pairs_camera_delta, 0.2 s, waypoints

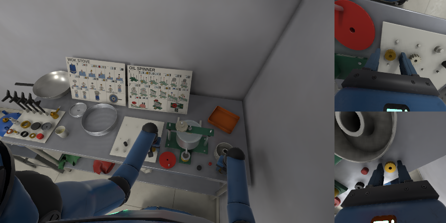R 306 329 918, 0 58 81, 84 43 -32, 39. L -84 222 981, 0 59 81, -98 -14 10, 54. Base. Camera 951, 0 -58 -81

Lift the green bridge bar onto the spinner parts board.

R: position x=+0 y=-6 z=-10 | L: position x=+0 y=-9 z=-13 rotation rx=+0.0 ry=+0.6 rz=+0.8 | base forward=+0 left=+0 turn_left=+0.0
